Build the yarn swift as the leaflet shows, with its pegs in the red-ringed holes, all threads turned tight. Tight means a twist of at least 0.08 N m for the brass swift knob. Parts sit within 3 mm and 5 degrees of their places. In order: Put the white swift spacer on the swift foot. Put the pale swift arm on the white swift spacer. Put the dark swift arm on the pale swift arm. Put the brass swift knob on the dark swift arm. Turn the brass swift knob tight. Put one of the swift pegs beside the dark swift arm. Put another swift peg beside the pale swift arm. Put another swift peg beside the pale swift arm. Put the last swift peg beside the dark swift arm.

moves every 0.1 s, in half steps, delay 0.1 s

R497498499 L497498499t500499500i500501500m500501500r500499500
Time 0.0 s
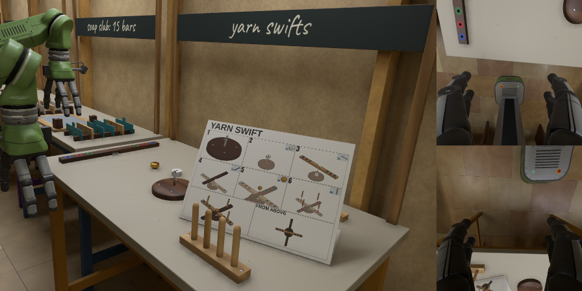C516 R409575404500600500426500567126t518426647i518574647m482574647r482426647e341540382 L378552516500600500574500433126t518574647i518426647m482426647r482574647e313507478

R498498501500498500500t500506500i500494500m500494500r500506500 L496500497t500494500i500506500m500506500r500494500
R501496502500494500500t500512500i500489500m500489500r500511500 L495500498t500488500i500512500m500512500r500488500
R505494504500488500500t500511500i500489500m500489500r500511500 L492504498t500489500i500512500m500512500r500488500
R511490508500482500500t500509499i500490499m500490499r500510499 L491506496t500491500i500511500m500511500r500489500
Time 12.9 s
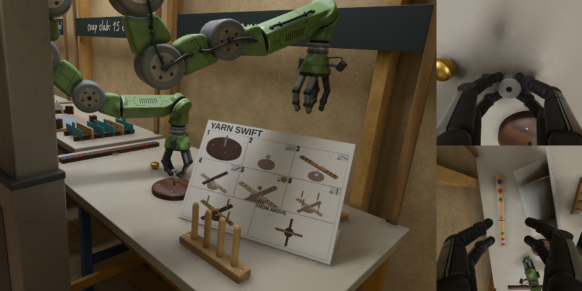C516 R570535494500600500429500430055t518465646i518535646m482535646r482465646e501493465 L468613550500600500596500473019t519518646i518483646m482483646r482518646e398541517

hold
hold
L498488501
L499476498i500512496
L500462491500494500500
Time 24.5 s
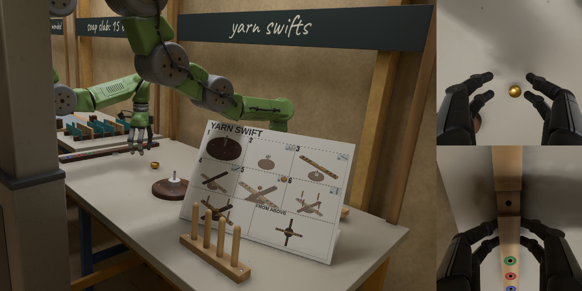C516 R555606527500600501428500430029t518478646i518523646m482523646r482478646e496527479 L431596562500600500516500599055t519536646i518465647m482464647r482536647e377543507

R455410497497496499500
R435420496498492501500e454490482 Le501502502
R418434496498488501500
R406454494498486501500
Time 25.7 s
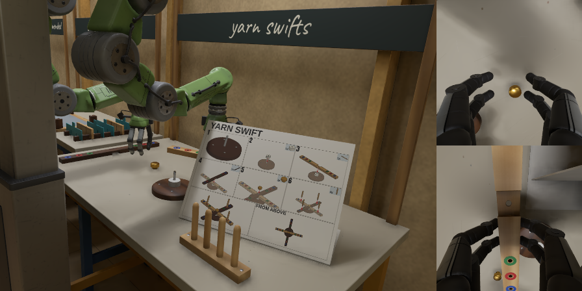C516 R497587520501600500463501407029t518478646i518523646m482523646r482478646e458532454 L431596562500600500516500599055t519536646i518465647m482464647r482536647e377544507

R396506479498476501500
R396506479500476500500
R397506480500478500500
R404506481498480501500
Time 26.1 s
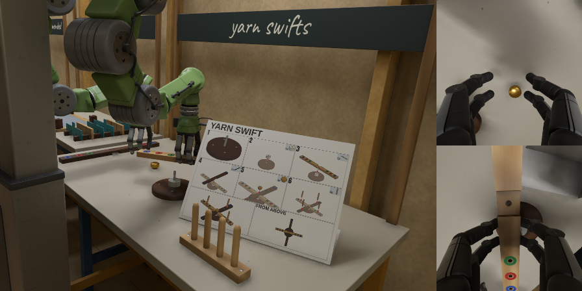C516 R475589516501600500480500402029t518478646i518523646m482523646r482478646e453533443 L431596562500600500516500599055t519536646i518465647m482464647r482536647e377544507

R415508482499482503500
R433508486499484503500
R449508489500488500500
R467512493500492500500
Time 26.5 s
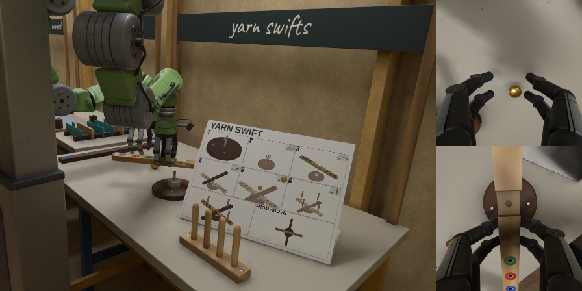C516 R461590514501600500491500400029t518478646i518523646m482523646r482478646e452533438 L431596562500600500516500599055t519536646i518465647m482464647r482536647e377544507

R482514496
R493510499
R499506498
R499504498
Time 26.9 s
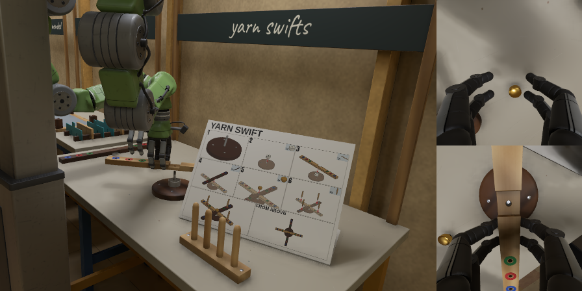C516 R458593513501600500493500400029t518478646i518523646m482523646r482478646e452534437 L431596562500600500516500599055t519536646i518465647m482464647r482536647e377544507

hold
R499500498
hold
hold
hold
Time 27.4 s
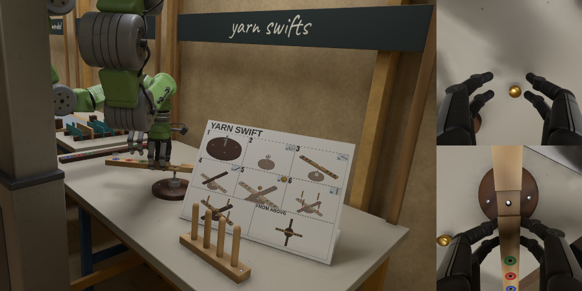C516 R458594513500600500493500400029t518478646i518523646m482523646r482478646e452535436 L431596562500600500516500599055t519536646i518465647m482464647r482536647e377544507

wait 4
R497500499
R497504499
R499506498
R499508498
R499510498
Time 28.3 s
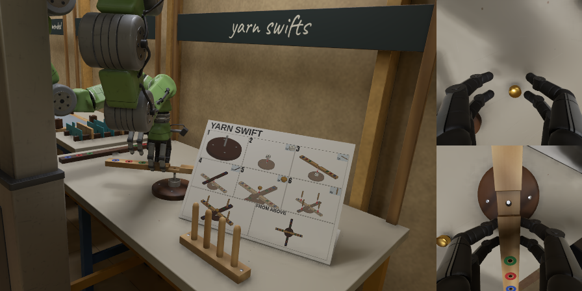C516 R458595513500600500493500400029t518478646i518523646m482523646r482478646e452535437 L431596562500600500516500599055t519536646i518465647m482464647r482536647e377544507

R499510498
R500510500
R499510498
R499510498501498497500
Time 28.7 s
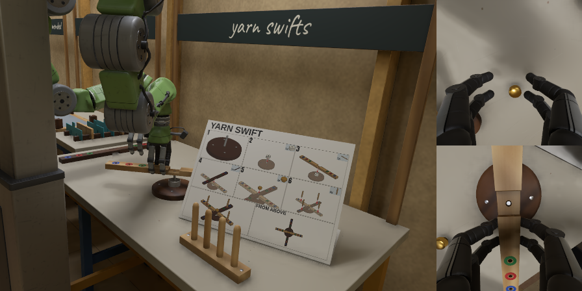C516 R458597513500600500493500400029t518478646i518523646m482523646r482478646e452536437 L431596562500600500516500599055t519536646i518465647m482464647r482536647e377544507

R499508498
R499508498500500500500
R499508498
R499510498
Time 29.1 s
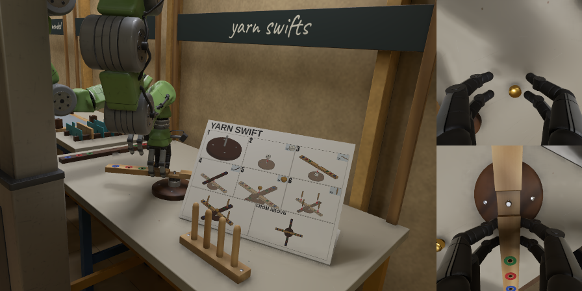C516 R458600513501600500493500400029t518478646i518523646m482523646r482478646e453537436 L431596562500600500516500599055t519536646i518465647m482464647r482536647e377544507

R499510498
R499508498
R500506500t500529487i500458476m500458476r500540478
R499506498
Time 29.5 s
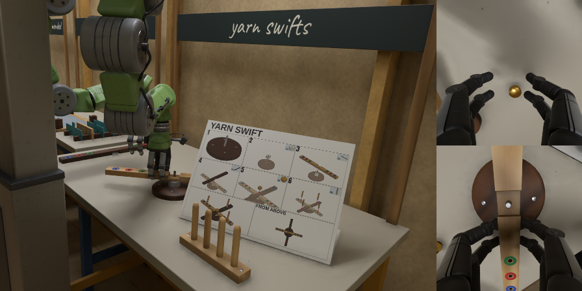C516 R458602513501600500493500400029t518478646i518523646m482523646r482478646e452537437 L431596562500600500516500599055t519536646i518465647m482464647r482536647e377544507

hold
hold
R499500498t500522491i500467484m500467484r500532485 L497498504500492500500
Rt500508498i500488497m500488497r500512497 L494496510500482500500
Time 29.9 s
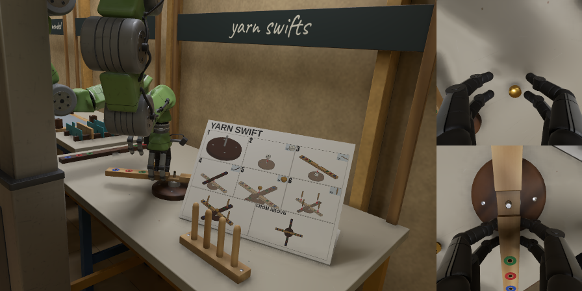C516 R458603513501600500493500400029t518478646i518523646m482523646r482478646e452538436 L430596563500600500514500599055t519536646i518465647m482464647r482536647e378544508

R499498498t500499500i500500501m500500501r500500501 L486492525501468502500
R499496498t500499500i500501500m500501500r500499500 L477488542501452502500
R499490498t500499500i500501500m500501500r500499500 L468482558500438500500
R500478500t500499499i500502499m500502499r500499499 L462476568500432500500
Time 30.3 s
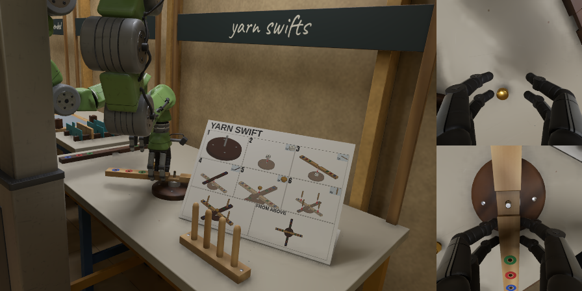C516 R458602513501600500493500400034t518475646i518525647m482525647r482475647e453538436 L427594569500600500487500599055t519536646i518464647m482464647r482536647e379544510

R501458502t500495500i500505500m500505500r500494500 L457474573500428500500
R503440505500502500500t500488500i500512500m500512500r500488500 L454474572501426502500
R514434518500504500500t500484501i500516500m500516500r500484500 L456474566501430502500
R525438530500508500500t500485500i500516500m500515500r500484500 L459476558501438502500
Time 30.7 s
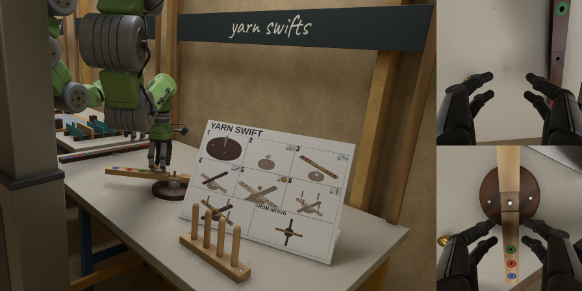C516 R458592514501600500492500400050t518467646i518532647m482533647r482468647e452535437 L418589585500600499437501578055t519536646i518464647m482464647r482536647e383543518

R530454534500510500500t500491500i500510500m500510500 L465480546501450502500
R529472532500510500500 L473486535503460501500
R521484523500508500500r500498500 L482490521502472499500
R511490512500506500500t500499500 L488492511500484500500
